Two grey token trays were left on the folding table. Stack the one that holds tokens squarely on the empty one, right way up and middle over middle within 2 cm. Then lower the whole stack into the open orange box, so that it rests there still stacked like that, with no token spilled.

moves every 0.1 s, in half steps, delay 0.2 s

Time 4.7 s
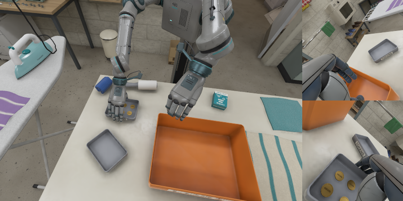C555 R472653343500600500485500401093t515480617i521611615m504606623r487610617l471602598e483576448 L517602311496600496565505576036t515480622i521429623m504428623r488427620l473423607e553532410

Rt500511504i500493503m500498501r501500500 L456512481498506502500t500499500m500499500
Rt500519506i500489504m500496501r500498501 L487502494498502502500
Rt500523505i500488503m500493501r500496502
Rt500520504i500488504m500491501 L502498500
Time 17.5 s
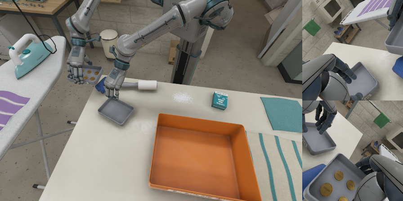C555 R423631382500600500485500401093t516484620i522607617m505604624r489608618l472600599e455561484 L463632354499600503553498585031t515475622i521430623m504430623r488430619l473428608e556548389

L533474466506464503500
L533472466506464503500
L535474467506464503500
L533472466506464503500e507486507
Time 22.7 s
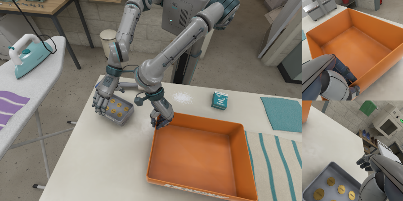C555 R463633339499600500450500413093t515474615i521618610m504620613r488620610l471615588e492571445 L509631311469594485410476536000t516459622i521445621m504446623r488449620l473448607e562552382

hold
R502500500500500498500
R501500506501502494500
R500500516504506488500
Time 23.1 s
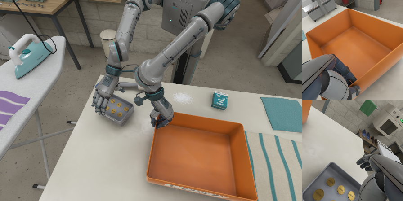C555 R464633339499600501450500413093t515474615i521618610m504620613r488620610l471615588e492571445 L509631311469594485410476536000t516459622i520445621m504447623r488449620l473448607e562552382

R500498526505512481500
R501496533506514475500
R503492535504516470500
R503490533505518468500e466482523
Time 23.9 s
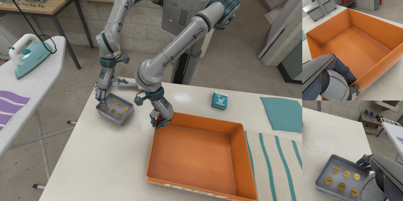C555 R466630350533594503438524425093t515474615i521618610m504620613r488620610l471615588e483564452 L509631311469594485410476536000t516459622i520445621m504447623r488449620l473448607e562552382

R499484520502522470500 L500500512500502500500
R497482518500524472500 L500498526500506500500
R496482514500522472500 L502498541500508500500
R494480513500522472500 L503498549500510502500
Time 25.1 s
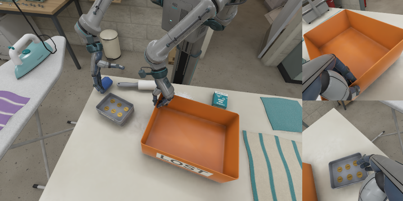C555 R462615357577555467436567462093t515474615i521618610m504620613r488620610l471615588e469558465 L511631340466594491420476555000t516459622i520445621m504447623r488450619l473448607e574535390

R472476500497528477500 L505500537502510500500
R470476500497528477500 L504498527500506500500
R468478499495526477500 L502498514
R470478500497524481500
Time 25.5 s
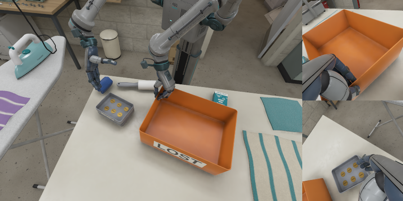C555 R456609356576540450442577473093t515474615i521618610m504620613r488620610l471615588e467558468 L512631348465594494424476561000t516459622i520445621m504447623r488450619l473448607e577532393

R474484498498520486500
R482488499497514490500 L500500500502500500500t501481491i500507498m500509495r500504498
hold
R498498500
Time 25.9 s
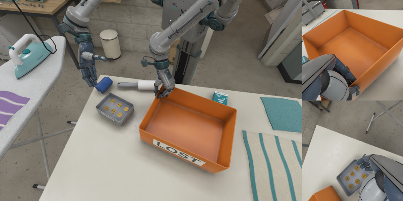C555 R451605355573531439447582480093t515474615i521618610m504620613r488620610l471615588e465558470 L512631349466594494425476561000t516459622i520445621m504447623r488450619l473448607e577532393

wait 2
Lt500485493i500506498m501506497r501502499
Lt500495498i500502499m500502499r500501500
Lt500501500i500499500m500499500r500499500l500499500
Lt500503500i500497501m500497500r500497500l500497501
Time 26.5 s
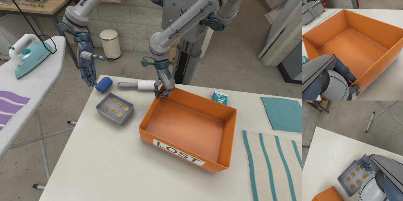C555 R450605355572530437448583480093t515474615i521618610m504620613r488620610l471615588e465558470 L512631349466594495425476561000t516460622i521445621m503447623r487450619l473448607e577532393

Lt500505500i500495501m500495500r500495500l500495501
Lt500515499i500485501m500487499r499479501l500482501
Lt500513500i500488501m501490499r500483500
Lm501489500r500487500l499489500
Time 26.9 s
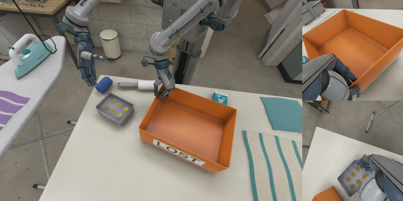C555 R450605355572530438448583480093t515474615i521618610m504620613r488620610l471615588e465558470 L512631349465594495425476561012t516466622i521438623m503440623r487443620l473441608e577532393

Ll500495500
hold
hold
hold
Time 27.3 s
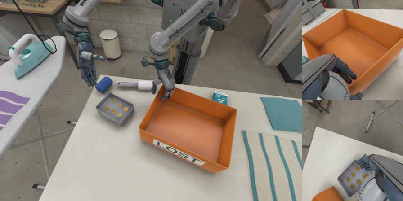C555 R450605355572530438448583480093t515474615i521618610m504620613r488620610l471615588e465558470 L512631349465594495425476561031t515476622i521430623m504430623r487430620l473428608e577532393

hold
Lt500499500
L500496500
L500478500
L498458500
L488446498499506508500
L479446495499510518500
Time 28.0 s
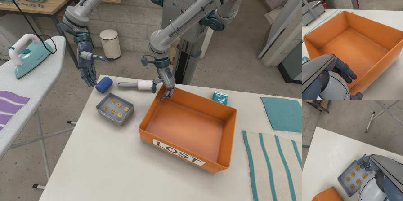C555 R450605355572530438448583480093t515474615i521618610m504620613r488620610l471615588e465558470 L512626349465594495425476561030t516475622i521430623m504430623r487430620l473428608e579531394

L469456491500514528500
L461472490501516533500
L455478487503518535500e537514479
L453478487505518535500e536520477
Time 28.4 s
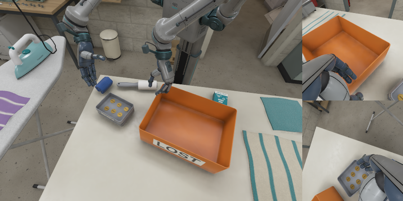C555 R450605355572530438448583480093t515474615i521618610m504620613r488620610l471615588e465558470 L505617348448586499437463568030t516475622i521430623m504430623r487430620l473428608e588531392

L455478489507514533500e535528471
L455482489509514534500
L451492487511514534500
R502502498 L449500487515512535500
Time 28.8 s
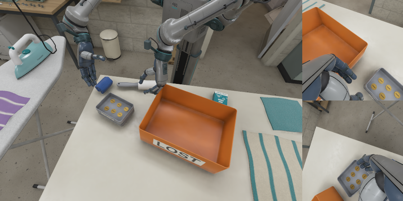C555 R450605355572530437448583480093t515474615i521618610m504620613r488620610l471615588e465558470 L494611346429570510457445572030t516475622i521430623m504430623r487430620l473428608e595537386

R509516495 L447512486517512533500
R518528490 L447520486520512531500
R522538485 L448524484522510530500
R524540485 L450524485523508526500
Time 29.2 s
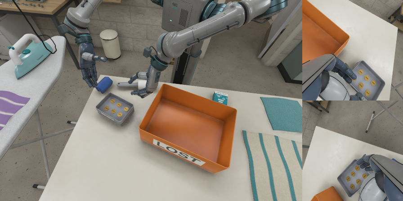C555 R452608354572530438448583480093t515474615i521618610m504620613r488620610l471615588e465558469 L482612344416548525479428566030t516475622i521430623m504430623r487430620l473428608e596549377

R522538487 L459520490517506519500
R518530490 L473512494512504514500
R513518496 L486506498507502507500
hold
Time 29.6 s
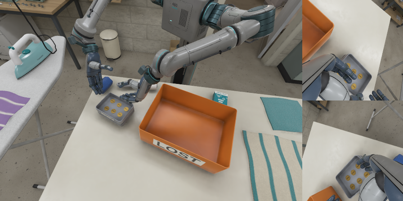C555 R457616351572530438448583480093t515474615i521618610m504620613r488620610l471615588e466561467 L473616341412532535493418557030t516475622i521430623m504430623r487430620l473428608e593561371

hold
hold
hold
hold
Lt504499500i501496500m500499500l500499500
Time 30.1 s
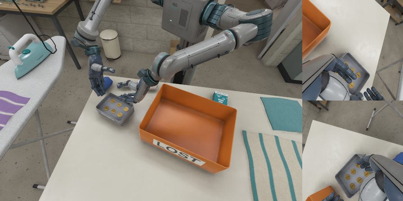C555 R458617351572530438448583480093t515474615i521618610m504620613r488620610l471615588e466561467 L473616341412530535494417556030t516475622i521430623m504430623r487430620l473428608e592561371

Lt527485498i502477499m500488502r500494501
Lt546466487i504451488m500460500r499479501l496489498
Lt546448471i505442475m500435485r497454492l491472491
Lt522440458i504455472m500438475r496444480l490464483
Lt495449461m500463478r497451473l492465476
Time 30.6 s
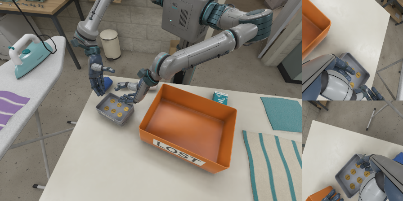C555 R458616351572530438448583480093t515474615i521618610m504620613r488620610l471615588e466561467 L473616341412530535494417556040t552455617i523395618m504404625r486417621l471421607e592561371

Lt485471478r498473480l496480483
Lt488490494i500497496m501493492r499488488
Lt494497500l499496495
Rt505503502i500502499
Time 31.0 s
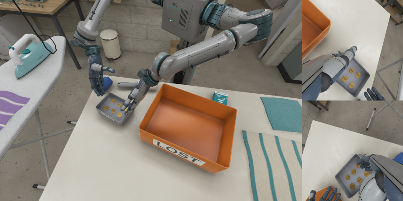C555 R458616351572530438448583480093t515474615i521618610m504620613r488620610l471615588e466561467 L473616341412531535494417556024t559397574i527361594m504355602r482361595l461383584e592561371

Rt532522506i501508496m500505499r500502499 Lm500499499
Rt557552499i503510494m500515495r498508495l498501499
Rt559580480i504514490m500523489r497513491l494503497
Rt529594461i504514487m501521488r496517486l492503497
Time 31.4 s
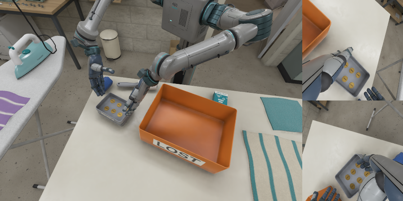C555 R458616351572530438448583480093t534485620i522623608m504623613r487621610l471615588e466561467 L473616341412531535494417556026t556396574i526360593m505350597r482358592l460380581e592561371

Rt487583460r497513488l491505494
Rt474552473i502506493r498508491
Rt477523491i501503497m500504496
Rt488507498
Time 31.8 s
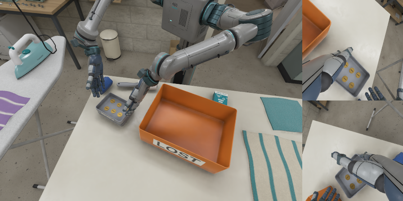C555 R458617351572530438448583480037t574590579i526638594m505646600r483639595l462619583e466561467 L473616341412531535494417556026t556396574i526360592m505350597r482358592l460380581e592561371

R500510498t494503500 L500510498
R502524498 L503526496
R502542498t499500500 L503542496
R502556498t501500500i500500499 L500554498
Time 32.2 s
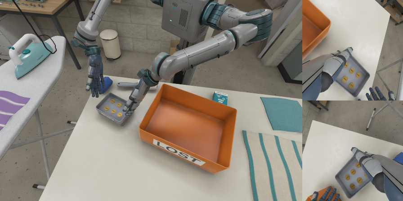C555 R458618351572530437448583480027t557604574i527640592m505650597r483641592l460620581e466562466 L473617341412531535494417556026t556396574i526360592m505350597r482358592l460380581e592563370

R500554498t499500500 L498554500
R500542498t499500500i499500500 L498540502
R502532500i500500501e494520499 L500530502
R502524502e494516501 L500524500
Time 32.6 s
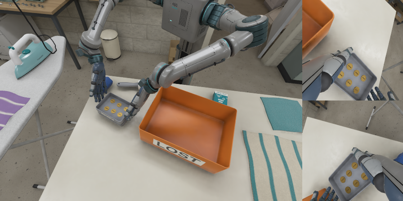C555 R458629351572530438448583480026t556604574i527640592m504650597r483641592l460620581e465568465 L473628341412530536494417556025t556396574i526360592m505350597r482358592l460380581e591567369

R500516500 L500516500
Ri500500499
Ri500501499
hold
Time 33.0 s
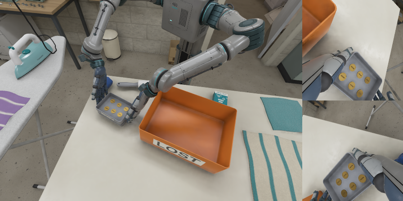C555 R458633351572530438448583480026t555604574i527640593m504650597r483641592l460620581e465570464 L472633341412530535494417556025t556396574i526360592m505350597r482358592l460380581e590569369

hold
R505500497 L495500503
R511500494 L489500506
R513500492 L487500506
R513500494 L487500506
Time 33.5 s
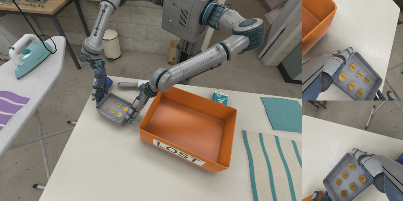C555 R459633350572530438448583480027t555604574i527641592m504650597r483641592l460620581e465570464 L472633342412530535494417556025t556396574i526360592m505350597r482358592l460380581e589568369

R513500494 L489500508
R513500492m500500499r500499501 L489500508
Rm500498502r500499501 L491500507r500501501
Ri500499500r499499502 Li500501502
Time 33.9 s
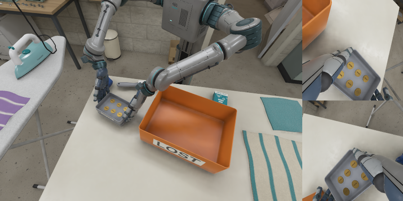C555 R461633349572531437447583480028t555604574i527642591m504652595r483642591l460620581e466570463 L470633343412531535493417556027t556396574i527359591m505349595r482358591l460380581e587568369

Rm500498502 Lr500502503
Li500502503
Rm500498503r500497504l501498502 Li500503503m499503504
Ri500499501e489516506 Li500503503r501503503
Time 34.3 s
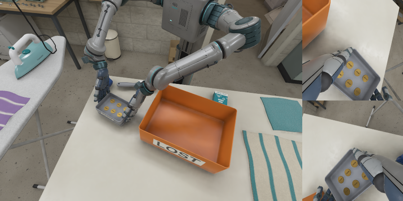C555 R462633349571531437447582481028t555604574i527642590m504652593r482643590l460621581e467569463 L469633343412532534492418556028t556396574i527358590m505348594r482357591l460380581e586567369

Rm500497504l501499501e482524514 Lm499504505
Ri500498502m500496505r500497504e480530513 Li500503503m499504506
Ri500496504m500495506r500497504e480534511 Lm499505506
Rr500496505e482536514 Li500502502m499505506r500503503
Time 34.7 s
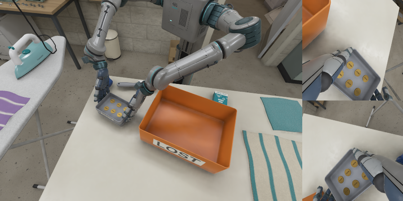C555 R462633349571532437447582481028t555604574i527642590m504652594r482643591l461620581e464573465 L469633343412532534492418557027t555396574i527359591m505348595r483358591l460380581e586567369

Re484536512 Li500501502m499505506r500503504
R508500497i500497503m500495506r500496505l499500500e486538512 Lr500502502
Ri500499501m500495506e488540512
R508494497m500495506e490536511 L493494507i500503504r500503504
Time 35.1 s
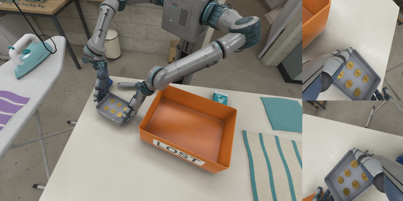C555 R461633349571532437446582481027t555604574i527640591m504651595r482642592l461620582e460579467 L469633342412532534492418557027t555396574i527359591m504349595r482358592l460380581e586567369

R511480496m500495506r501495505e495514503 L493480509i500504505m499506507
R511460496i501500501m501495506r501495505e500490502 L493458509e503482505
R513436496r501496504e500478502 L493436509i500503504
R513418496i501498503r501497503e502470502 L493420509m500505506
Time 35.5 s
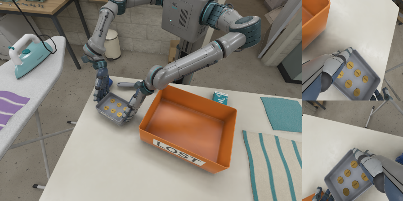C555 R461631349571532437446582481027t555604574i527641591m504651596r482642592l460620582e459581469 L469630342412532534492418556027t555396574i527359592m504349595r482358592l460380581e587565370

R511408496i500496505m501494507e504468503 L493410509i500502502
R511404496i500495506 L493404507i500503503m500506506r501503504
R513404496r501496504 L493402507
R524406491r500496505 L503406505i500504504m500506507r501502503
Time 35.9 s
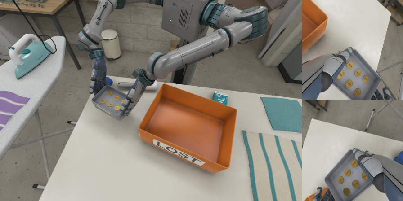C555 R461614349571532437446582482027t555604574i527641592m504651596r482642592l460620581e460573470 L469613343412533534491418557027t555396574i527359591m504349595r482358592l460380581e589557373

R549424485i499497504m500494507r500496505 L528424500503502505500i500504505m500507507r501505505
R574448479 L554446492m500507508r501505505
R595476472r500496504e519488483 L575476485r501504504
R606494469497494493500 L584496482503502507500m500507508r501502503
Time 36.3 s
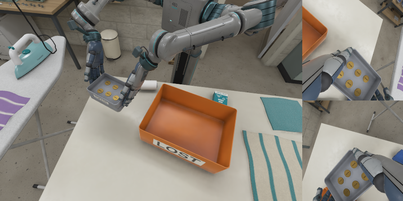C555 R466596347570533437445582482027t555604574i527640592m504650596r482642592l460620581e463564468 L474596341412533533491418556026t555396574i527360592m504350596r482359593l460380581e596553374

R606502469i499498503 L583504484
R603504471r500497504 L581502486e574526509
R605504471497494493500m501493507 L583502486501502504500r501502502
R607502471i500498502r501497504 L585502486
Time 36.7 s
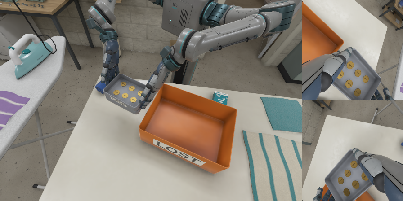C555 R485596342571533438446582482027t555604574i527640593m504650596r482642592l460620581e469561464 L493595336411532532491418556026t555396574i527359592m504350596r482358593l460380581e613558376

R610502470m501494507r501496505e537502467 L585504484m500508509
R608502469497496495500i500498502m501493508 L583506484503502505500r500503503
R603504471 L581506484
R603504473497494493500i500497503r501495506 L581504488i499505505r500502502
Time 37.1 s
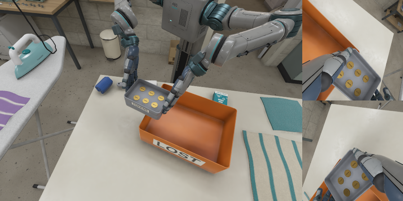C555 R505597336572533439446582481027t555604574i527641592m504651596r482642592l460620581e478560457 L514596330411533531489418557027t555396574i527359592m504349596r483358592l460380581e628566379

R605504473l501500500 L583504488m500509510r500503503
R603502471i500497503e554522463 L581506486
R595502474495496493500i499496504m501492509e547526469 L573506486505502507500i499505506
R582504478r501496505 L560504491r501504504
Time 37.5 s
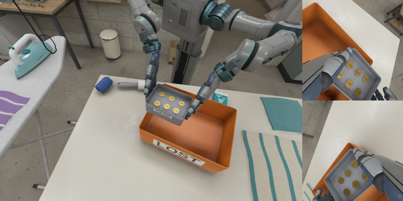C555 R525598331572534440446582480027t555604574i527641591m504651596r482642592l460620581e489560450 L533597325410533530489418557026t555396574i527360592m504349596r482358592l460380581e638581383

R563500483i499495504 L541502498503504505500r501503504e514530512
R546500489i500496503 L522502503e509512507
R529500494i500497503r500496505l499500500 L505502507m500510511e504504503
Ri501497504
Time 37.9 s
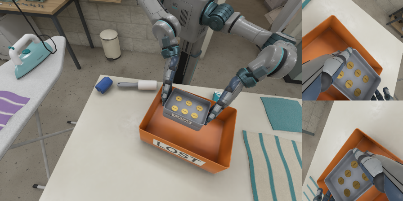C555 R538598327573533440446582480026t555604574i526640592m505651596r483642592l461620581e497562446 L546598321410533529488418556026t555396574i527359592m504349596r483359592l460380581e641588386

Ri501500501r500495506
Ri501496505m500491509
Ri501498503
Ri500497504
